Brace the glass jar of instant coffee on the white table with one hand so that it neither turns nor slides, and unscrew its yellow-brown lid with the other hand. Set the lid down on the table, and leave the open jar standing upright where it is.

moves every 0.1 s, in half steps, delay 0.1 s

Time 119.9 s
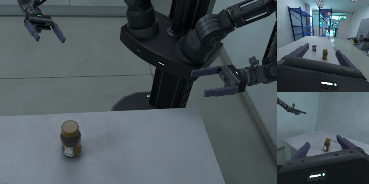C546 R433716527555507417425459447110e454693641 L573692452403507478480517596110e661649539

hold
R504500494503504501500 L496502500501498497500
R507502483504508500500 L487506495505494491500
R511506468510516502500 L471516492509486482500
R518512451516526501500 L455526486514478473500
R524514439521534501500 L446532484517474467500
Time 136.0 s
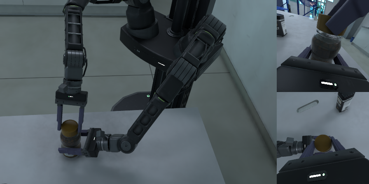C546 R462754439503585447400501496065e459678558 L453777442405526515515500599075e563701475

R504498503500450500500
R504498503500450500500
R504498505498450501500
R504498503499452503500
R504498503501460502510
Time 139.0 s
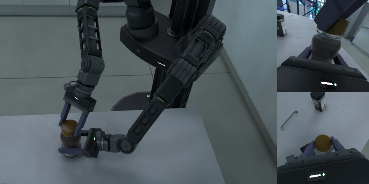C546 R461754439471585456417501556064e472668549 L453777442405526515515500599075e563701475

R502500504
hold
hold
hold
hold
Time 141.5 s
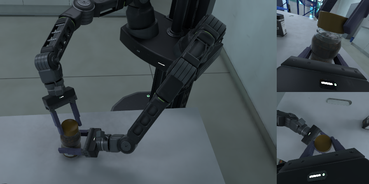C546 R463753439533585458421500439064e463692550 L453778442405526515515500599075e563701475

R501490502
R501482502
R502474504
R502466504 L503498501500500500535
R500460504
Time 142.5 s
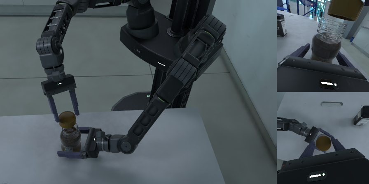C546 R458741447523585453410500456065e455682563 L453777442405526515515499599110e563701475

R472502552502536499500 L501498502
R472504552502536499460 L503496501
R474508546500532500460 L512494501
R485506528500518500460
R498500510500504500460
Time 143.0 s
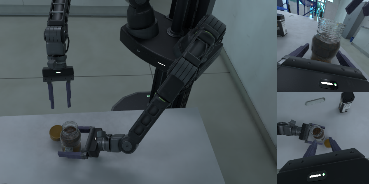C546 R451743459509585448401500483050e451672578 L455777442405526515515499599110e563700475

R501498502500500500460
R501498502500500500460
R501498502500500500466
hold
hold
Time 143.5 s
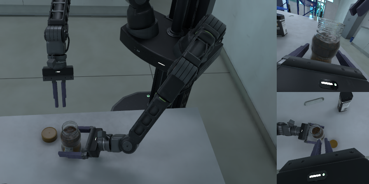C546 R451743459509585448401500483007e451672578 L455777442405526515515499599110e563700475

hold
R499506503500500500540 L513494500
R495518503500502500540 L528490498
R486534503500504500540 L548486494
R481546503500504500540 L565480493
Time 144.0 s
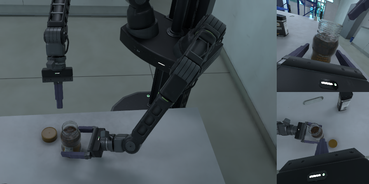C546 R449747459509585448401500484005e451674578 L460775441405526515515500599110e567696473

R479556503498506501540 L573470491
R478558504498506501540 L576462492
R478558504500506500540 L573454491
R476558505501506502540 L567448492
R476558505499506503540 L557452494
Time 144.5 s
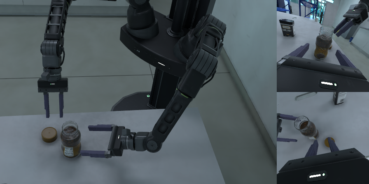C546 R442763460506585448401500490050e449682576 L480765438405526514515500599110e580681470

R478556504498506501540 L549456496
R478552504500504500535 L536468496
R484542503500504500500 L521480498
R487530502
R492518502
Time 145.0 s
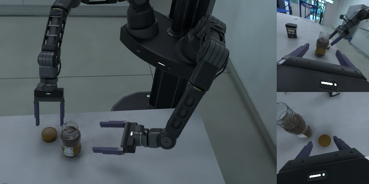C546 R437776460504585447400500493094e448690575 L488758437405526515515499599110e585674470

L501498502
hold
R501498502
hold
hold
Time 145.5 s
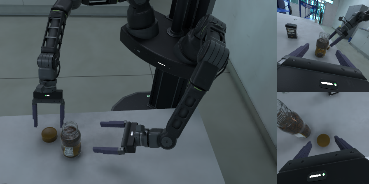C546 R436778460503585447400500494094e448691575 L488758437405526515515499599110e585675470

hold
hold
hold
R501496502
hold
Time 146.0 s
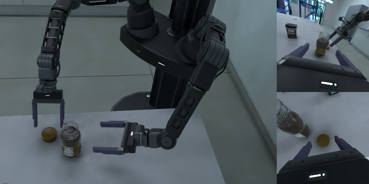C546 R436777460503585447400500494094e448691575 L488758437405526515515499599110e585675470

hold
hold
R502504499500502500490
R502514495
R502526490
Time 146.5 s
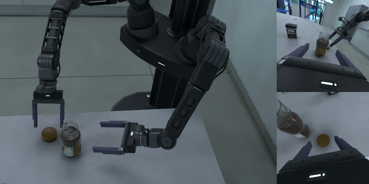C546 R436779460503585447400500494088e449691574 L488758437405526515515499599110e585675470

R503536488
R503538488
R502532490
R501522493
R503512496
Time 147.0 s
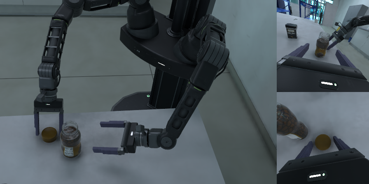C546 R437788456503585447400500494084e450698569 L488758437405526515515499599110e585675470

R502504499
hold
R501498502
R501498502500500500460
R501498502500500500460
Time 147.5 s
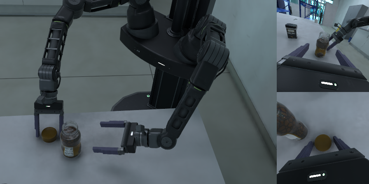C546 R437789456503585447400500494084e451699569 L488758437405526515515499599110e585675470

R501498502500500500460
hold
hold
R501498502500500500460
R501498502500500500460
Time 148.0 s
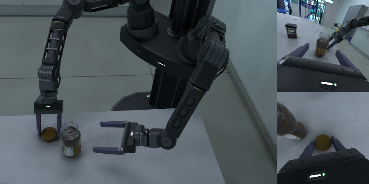C546 R437789456503585447400500494065e451699569 L488758437405526515515499599110e585675470

R501498502500500500490
R501498502500500500490
R501498502498500501490
hold
hold
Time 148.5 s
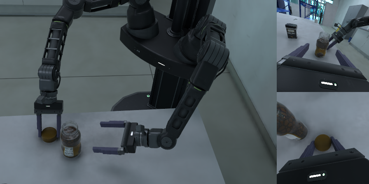C546 R437789456503585447400500494064e450699569 L488758437405526515515499599110e585675470

hold
hold
hold
R503490501
R503478501
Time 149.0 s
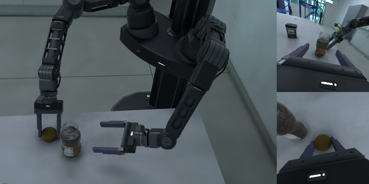C546 R437788456503585447400500494064e450698569 L488758437405526515515499599110e585675470

R503460505
R506452513
R517462530
R527480547502500499500
R531496554
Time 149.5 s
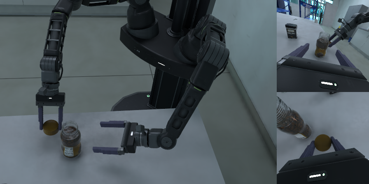C546 R440779462502585447400499495064e448689576 L488758437405526515515499599110e585675470

R529510550
R519528535
R511536517
R505530506
R504520503
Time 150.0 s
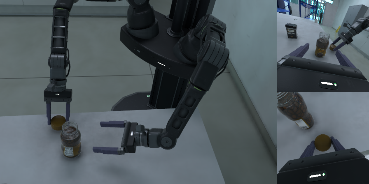C546 R444786469503585447400500495064e447687579 L488758437405526515515499599110e585675470

R501512502
R501510502
R501508502
R501506502
hold
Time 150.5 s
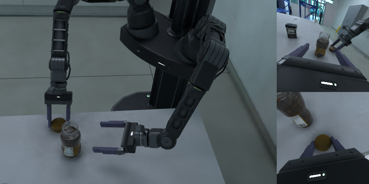C546 R444789469503585447400500494064e447689579 L488758437405526515515499599110e585675470

R501502502 L501498502
hold
hold
R501498502
hold
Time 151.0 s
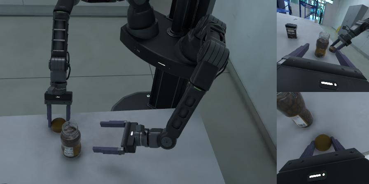C546 R444789469503585447400500495064e447689579 L488758437405526515515499599110e585675470

hold
hold
R501498502500500500520
hold
hold
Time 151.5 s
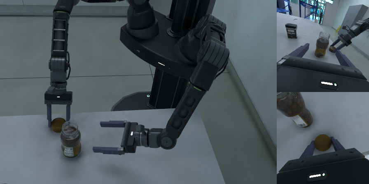C546 R444789470503585447400500495064e447689579 L488758437405526515515499599110e585675470

hold
hold
hold
hold
hold
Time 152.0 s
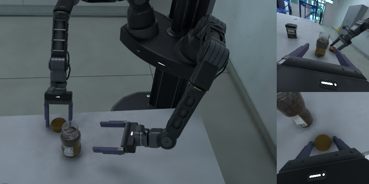C546 R444789470503585447400500495084e447689579 L488758437405526515515499599110e585675470

R501496502500500500526
R502486504
R501470511
R500450518
R500432522
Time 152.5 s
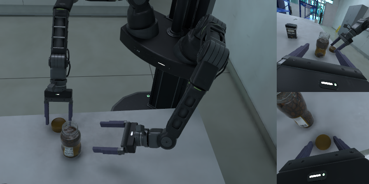C546 R444783471503585447400500495084e447684582 L488758437405526515515499599110e585675470

R500424527
R500428527500500500500
R501434524
R501446520
R500464513
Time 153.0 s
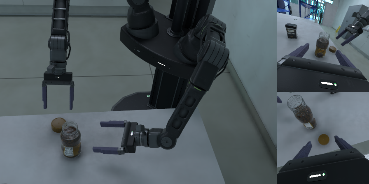C546 R444765478502585447400500495104e448672591 L488758437405526515515499599110e585675470

R502478508
hold
hold
hold
hold
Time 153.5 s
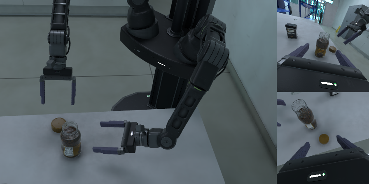C546 R444762479503585447400500495110e448671592 L488758437405526515515499599110e585675470

hold
hold
hold
hold
hold
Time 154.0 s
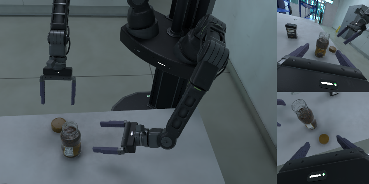C546 R444762479503585447400500495110e448671592 L488758437405526515515499599110e585675470

hold
hold
hold
hold
hold
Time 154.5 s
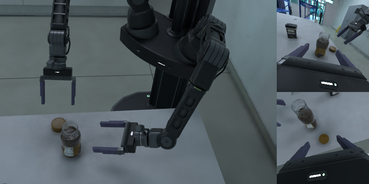C546 R444762479503585447400500495110e448671592 L488758437405526515515499599110e585675470

hold
hold
hold
hold
hold
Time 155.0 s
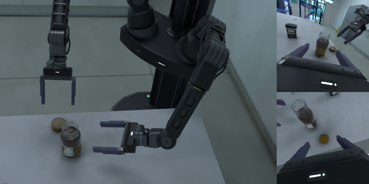C546 R444762479503585447400500495110e448671592 L488758437405526515515499599110e585675470

done
